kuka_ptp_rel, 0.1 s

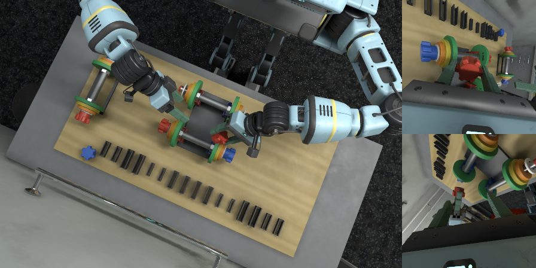R joints 154 43 -110 100 -42 55 86, 523 -97 264, 9 66 -75, -64 -54 -55, 78. L joints 142 39 -104 113 87 -42 79, 544 43 192, 42 -56 -72, -15 -82 55, 53. Torso joints 361. Base. Camera 664 36 1160, -10 -5 -99, -40 92 -1

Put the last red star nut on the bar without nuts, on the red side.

R: PTP_REL {A1 -0.33, A2 -0.39, A3 0.58, A4 0.72, A5 -0.50, A6 -1.53, A7 7.34}
L: PTP_REL {A1 -0.33, A2 -1.73, A3 1.08, A4 1.00, A5 -5.24, A6 0.83, A7 7.97}
L: GRIP(42.9)
